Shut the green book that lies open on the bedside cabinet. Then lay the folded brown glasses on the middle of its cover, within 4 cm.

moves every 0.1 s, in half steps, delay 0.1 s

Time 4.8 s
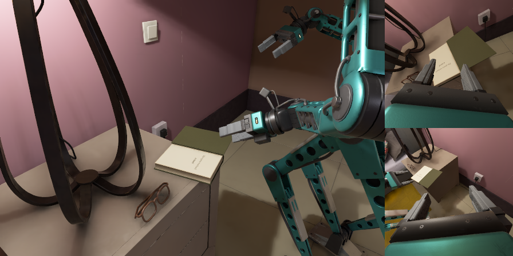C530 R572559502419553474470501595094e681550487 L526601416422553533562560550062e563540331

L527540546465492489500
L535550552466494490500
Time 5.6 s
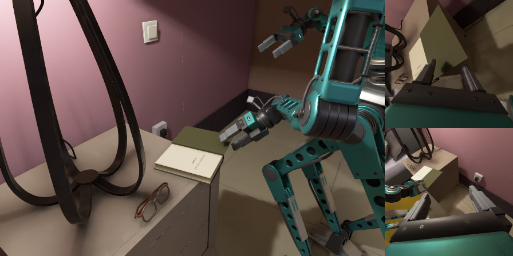C530 R572559502419553474470501595094e681550487 L527619433426567510564566538062e564556359

L487466488522480498500
L496460480526476499500
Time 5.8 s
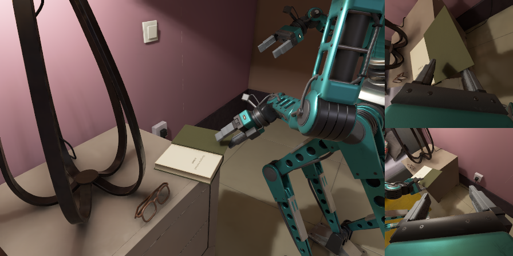C530 R572559502419553474470501595094e681550487 L525615432426566510562562548062e564555357

L499462474527474501500e526492468
L499466472527474501500e532492467
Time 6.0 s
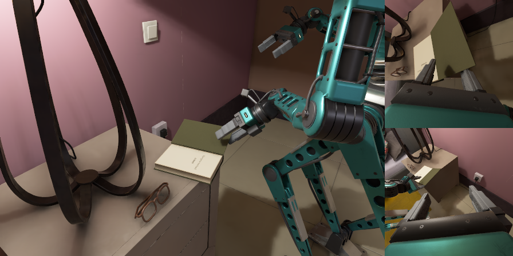C530 R572559502419553474470501595094e681550487 L525611429425566509557556560062e566554354

L498470468526474499500e528490468
L495474466526476499500
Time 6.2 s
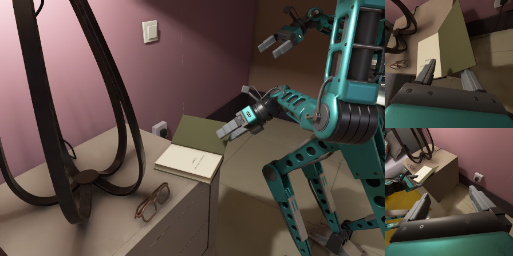C530 R572559502419553474470501595094e681550487 L525608426425565509551549571062e569553350

L493478467527476501500
L493482467527474501500
